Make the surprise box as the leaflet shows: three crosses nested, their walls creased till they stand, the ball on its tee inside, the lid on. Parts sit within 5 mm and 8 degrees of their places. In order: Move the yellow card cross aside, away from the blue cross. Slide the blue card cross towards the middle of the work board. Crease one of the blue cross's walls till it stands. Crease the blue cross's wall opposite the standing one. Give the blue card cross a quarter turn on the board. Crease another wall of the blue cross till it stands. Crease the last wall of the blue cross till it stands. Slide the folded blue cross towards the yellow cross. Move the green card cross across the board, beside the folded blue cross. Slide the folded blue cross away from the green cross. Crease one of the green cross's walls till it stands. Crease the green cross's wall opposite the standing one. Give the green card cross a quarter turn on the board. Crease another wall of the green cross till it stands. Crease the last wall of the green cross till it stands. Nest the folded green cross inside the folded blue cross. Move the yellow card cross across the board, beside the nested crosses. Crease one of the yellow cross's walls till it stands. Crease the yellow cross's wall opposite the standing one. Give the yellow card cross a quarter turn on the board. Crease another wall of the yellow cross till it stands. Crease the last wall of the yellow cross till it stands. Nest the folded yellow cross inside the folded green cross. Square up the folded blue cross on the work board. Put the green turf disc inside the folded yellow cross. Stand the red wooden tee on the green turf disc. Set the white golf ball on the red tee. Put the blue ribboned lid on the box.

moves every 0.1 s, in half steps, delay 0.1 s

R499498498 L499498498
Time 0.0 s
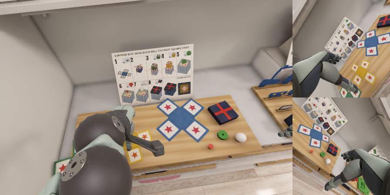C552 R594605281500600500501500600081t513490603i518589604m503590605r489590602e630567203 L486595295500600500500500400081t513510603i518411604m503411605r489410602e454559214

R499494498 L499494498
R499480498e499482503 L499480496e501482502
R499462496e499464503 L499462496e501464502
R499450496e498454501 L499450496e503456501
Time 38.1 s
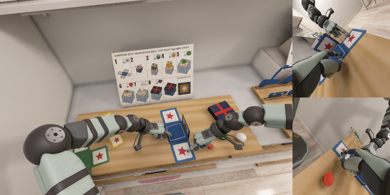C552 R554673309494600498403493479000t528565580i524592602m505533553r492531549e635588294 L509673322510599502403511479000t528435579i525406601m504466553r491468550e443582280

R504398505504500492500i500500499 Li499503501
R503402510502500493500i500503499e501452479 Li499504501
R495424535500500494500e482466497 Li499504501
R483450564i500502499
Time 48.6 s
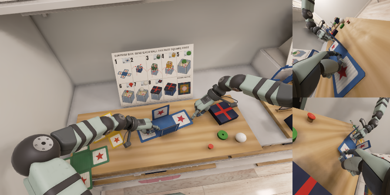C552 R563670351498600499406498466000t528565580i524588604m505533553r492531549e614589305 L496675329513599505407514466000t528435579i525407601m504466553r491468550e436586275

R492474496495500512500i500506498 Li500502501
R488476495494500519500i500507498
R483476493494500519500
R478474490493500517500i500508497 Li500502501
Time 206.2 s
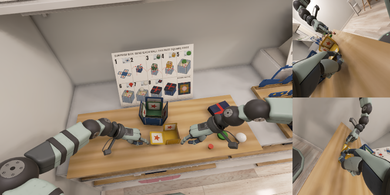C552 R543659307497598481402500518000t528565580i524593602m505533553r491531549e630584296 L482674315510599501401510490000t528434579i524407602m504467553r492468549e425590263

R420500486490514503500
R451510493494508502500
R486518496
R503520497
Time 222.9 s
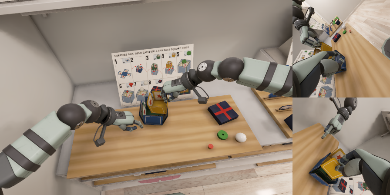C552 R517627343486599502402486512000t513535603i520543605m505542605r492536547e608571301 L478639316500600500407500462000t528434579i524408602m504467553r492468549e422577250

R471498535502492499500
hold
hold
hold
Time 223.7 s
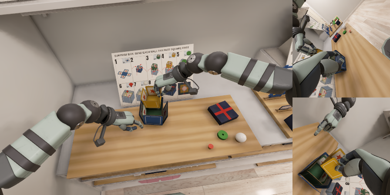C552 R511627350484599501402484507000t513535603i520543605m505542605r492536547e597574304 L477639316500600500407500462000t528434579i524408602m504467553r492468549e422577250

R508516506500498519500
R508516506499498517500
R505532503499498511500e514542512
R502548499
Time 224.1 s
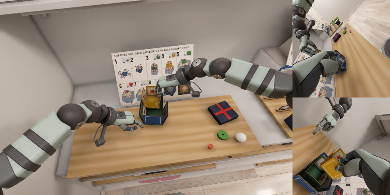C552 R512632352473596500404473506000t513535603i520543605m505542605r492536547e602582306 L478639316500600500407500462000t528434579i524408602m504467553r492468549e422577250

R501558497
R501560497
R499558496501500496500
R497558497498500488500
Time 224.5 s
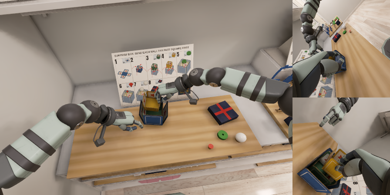C552 R512643352473596500404473506000t513535603i520543605m505542604r492536547e603587307 L478639316500600500407500462000t528434579i524408602m504467553r492468549e422577250

R490542501498500482500
R487530500498500480500
R487522500497500478500
R489522499497502478500t503530482r500501500
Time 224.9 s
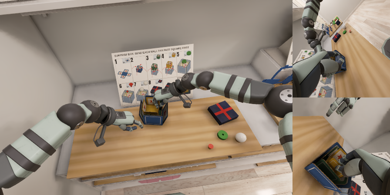C552 R510653352489599498401489506000t513535603i520543605m505542605r492536547e591588309 L477639316500600500407500462000t528434579i524408602m504467553r492468549e422577250

R491526499499502484500
R497528499
R502518499501500497500
R504506499
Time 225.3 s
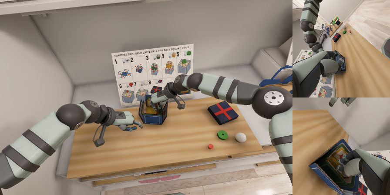C552 R508659352496600498400497507000t513535603i520543605m505543605r492537547e585589309 L477639316500600500407500462000t528434579i524408602m504467553r492468549e422577250

hold
hold
hold
R506500492
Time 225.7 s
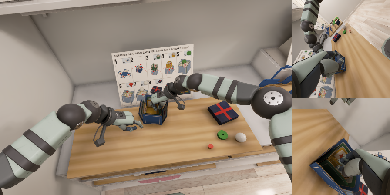C552 R508659352497600498400497507000t513535603i520543605m505543605r492537547e585589309 L477639316500600500407500462000t528434579i524408602m504467553r492468549e422577250

R510498486
R509498489
hold
R501500497
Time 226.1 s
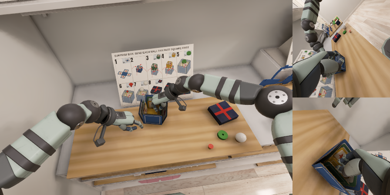C552 R509659351497600498400497507000t513535603i520543605m505543605r492537547e587588309 L478639316500600500407500462000t528434579i524408602m504467553r492468549e422577250

hold
hold
hold
R504498492498502501500
R503500489498504501500
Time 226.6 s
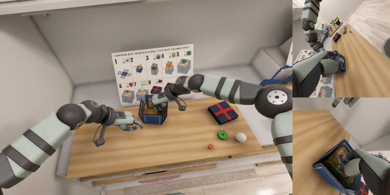C552 R509659351497600498400497507000t513535603i520543605m505543605r492537547e587588309 L477639316500600500407500462000t528434579i524408602m504467553r492468549e422577250

R504506492500504500500
R503512497
R507512496501500508500
R513510494501500516500
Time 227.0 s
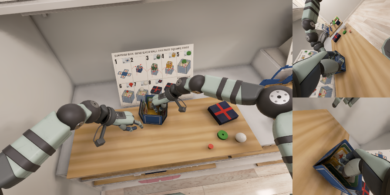C552 R509659350495600498401496510000t513535603i520543605m505543605r492537547e590589309 L478639316500600500407500462000t528434579i524408602m504467553r492468549e422577250

R519508494502500520500
R518508492504500518500e546534504
R513510494502500512500e530528503
hold
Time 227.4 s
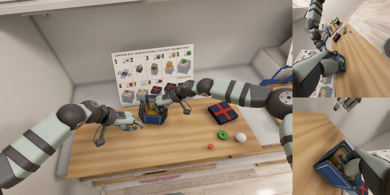C552 R512659349482598500402482510000t513536603i520543605m505543605r492537547e599593309 L478639316500600500407500462000t528434579i524408602m504467553r492468549e422577250

hold
hold
hold
R503512495499498498500t502523488i496485492m499487492
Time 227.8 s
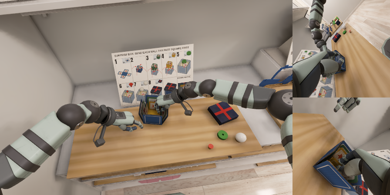C552 R512659349480598500402480510000t513536603i520543605m505543605r492537547e599593309 L477639316500600500407500462000t528434579i524408602m504467553r492468549e422577250

R501516496t500508497i499495498m500495498
Rt500499500i500501500m500501500
hold
R503504497t500499500i499500500
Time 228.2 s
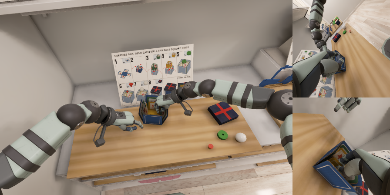C552 R511660349481598500402481509000t513534603i520545606m505545606r492537547e599594309 L478639316500600500407500462000t528434579i524408602m504467553r492468549e422577250

R501482497t500499500i499500500m500500499
R503460497t500498500i500502500m500503500
R503444497t500494500i500509500m500507500r500499502
R501432497t500492500i500507499m500507500r500498505
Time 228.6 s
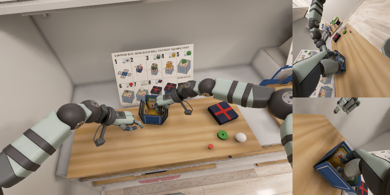C552 R512655349481598500402481509002t512532604i520546606m505546605r492537547e599590309 L478639316500600500407500462000t528434579i524408602m504467553r492468549e422577250

R501430497t500495501i500505500r500497505
R501456497t500498501i500501500m500502500r500498506
R502484499
Rr500500503
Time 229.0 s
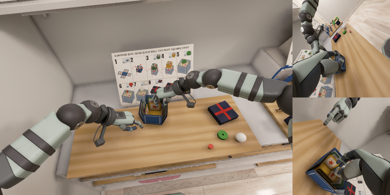C552 R511645349481598500402481509014t512526604i520553606m505552605r492534552e600584307 L477639316500600500407500462000t528434579i524408602m504467553r492468549e422577250

hold
hold
Rt512505500i502511501m500504502r500500502
Rt532519493i503535498m501525505r500498513
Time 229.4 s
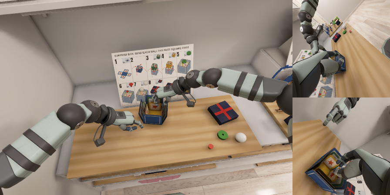C552 R511644349481598499402482509013t512526605i520552606m505552605r492534555e600584307 L478639316500600500407500462000t528434579i524408602m504467553r492468549e422577250

Rt541534480i503551489m500551499r497520539
Rt532545467i501555477m499561487r494563541
Rt506547462i500536479m498549480r494588513
Rt492533472i500519485m498526484
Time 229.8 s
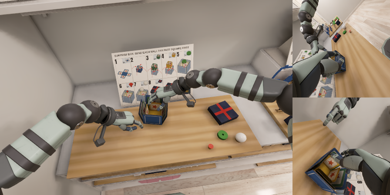C552 R511644349481598500402482509031t554555589i523600598m505597607r489548593e600584307 L478639316500600500407500462000t528434579i524408602m504467553r492468549e422577250

Rt492516487i500505496r500529488
Rt494503500i500498503m500498501r500505497
Rt497493509i501491508m500459515r501480512
Rt491487513i502482513m500420497r504436508
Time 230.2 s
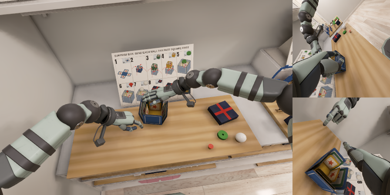C552 R511644349481598500402481509022t550586563i523618585m504622592r486616588e600584307 L478639316500600500407500462000t528434579i524408602m504467553r492468549e422577250

Rt484483513i502480513m501419465r506417476
Rt481487508i501484509m502448452r505437454
Rr502473455
Rt494496501i500495503m500498487
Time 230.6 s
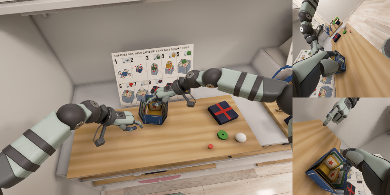C552 R511644349481598500402482509000t531569579i525596600m505534564r492532564e600584307 L478639316500600500407500462000t528434579i524408602m504467553r492468549e422577250

Rm500500494
R501500497501504497500t501497501m500501495r500501495
R497500497503520489500t500498501
R493502498506538479500t500499500
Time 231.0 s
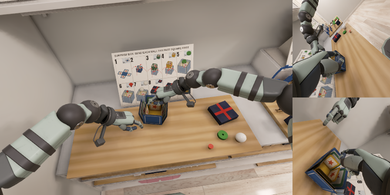C552 R511645349483599500402483512000t528566579i525593602m505533555r491531551e599583307 L478639316500600500407500462000t528434579i524408602m504467553r492468549e422577250

R491502497508548472500
R491502497508546474500
R495500497506528485500e463488495
hold
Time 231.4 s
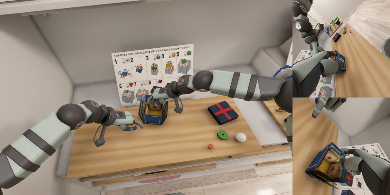C552 R510645349501600507408498540000t528566579i525593602m505534554r491532549e591576305 L477639316500600500407500462000t528434579i524408602m504467553r492468549e422577250

R504500501499502498500 L504498501500500500500
hold
hold
hold
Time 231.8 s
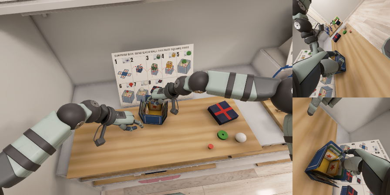C552 R510646349504600507410501544000t528566579i525593602m505534554r491532549e589576305 L478639316500600500407500462000t528434579i524408602m504467553r492468549e422577250

hold
R504500494502510499500 L503498497
R508502493504518499500
R508502491504522499500
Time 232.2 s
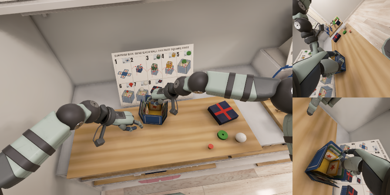C552 R510646349505600508412501548000t528566579i525593602m505534554r491532549e589575304 L478639316500600500407500462000t528434579i524408602m504467553r492468549e422577250

R506506492504522499500
R504528494
R503554497502504499500
R502566499
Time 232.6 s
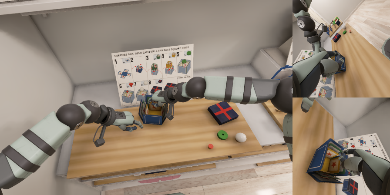C552 R511650348507599510419500558000t528566579i525593602m505534554r491532549e588578305 L477639316500600500407500462000t528434579i524408602m504467553r492468549e422577249

R500560500
R496536501
R490510503e489520506
R490498503
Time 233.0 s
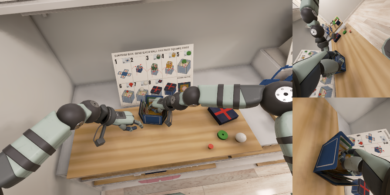C552 R510661348507599510419500558000t528566579i525593602m505534554r491532549e586582307 L478639316500600500407500462000t528434579i524408602m504467553r492468549e422577250

R490498503
hold
hold
hold
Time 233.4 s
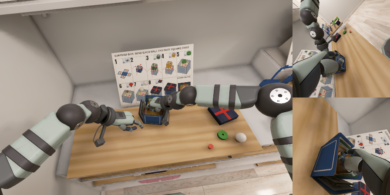C552 R508661349507599510419500558000t528566579i525593602m505534554r491532549e584584307 L477639316500600500407500462000t528434579i524408602m504467553r492468549e422577250

hold
hold
hold
R504498499
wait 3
R506498498
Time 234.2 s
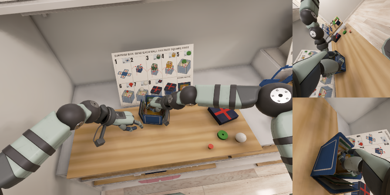C552 R508661349507599510419500558000t528566579i525593602m505534554r491532549e584584307 L478639316500600500407500462000t528434579i524408602m504467553r492468549e422577250

R508492498
R506468498
R504446499498500501500
R503444501486500502500
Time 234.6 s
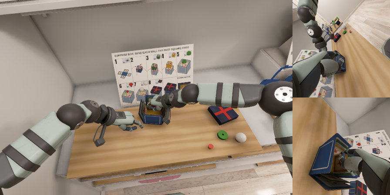C552 R509656350507599510419500558000t528566579i525593602m505534554r491532549e585582307 L478639316500600500407500462000t528434579i524408602m504467553r492468549e422577250

R501454504475500506500
R502460508470498505500
R503466510468498506500
R502476506473500507500
